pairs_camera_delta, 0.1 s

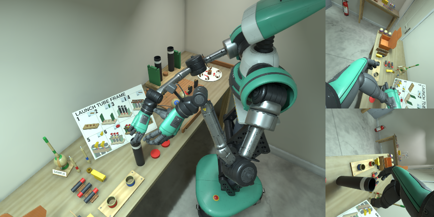R -134 133 1057, -49 56 67, -12 71 -69, 65, tips 15 6 125, 24 86 125, 6 87 125, -10 40 66, -22 39 60. L -42 61 808, -64 7 77, 27 -91 30, 96, tips 15 12 123, 21 -106 124, 4 -106 125, -13 -107 122, -28 -104 102. Base. Camera 1057, -6 -71 -70

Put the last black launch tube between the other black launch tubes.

R: position x=-3 y=+7 z=-3 rotation rx=-0.5 ry=-0.1 rz=+0.1 grip=+1 thumb thumb_x=+0 thumb_y=-1 thumb_z=+0 index index_x=+0 index_y=+0 index_z=+0 middle middle_x=+0 middle_y=+0 middle_z=+0 ring ring_x=+0 ring_y=+0 ring_z=+0 little little_x=+0 little_y=+0 little_z=+0 | L: position x=+0 y=-1 z=+0
